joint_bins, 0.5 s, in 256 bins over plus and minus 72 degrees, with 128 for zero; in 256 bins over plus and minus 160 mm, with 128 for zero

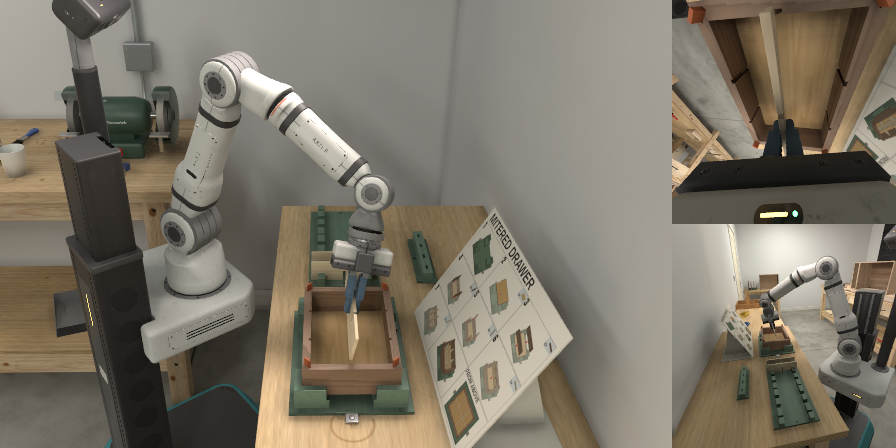R joints 69 17 106 -30 59 72, 150 -491 972, -38 -19 -91, 78 -58 -21, 5. Torso joints 400. Camera -509 -1266 1717, 55 68 -48, 78 -62 1

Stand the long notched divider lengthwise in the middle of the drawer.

128 129 129 128 127 129 1 128
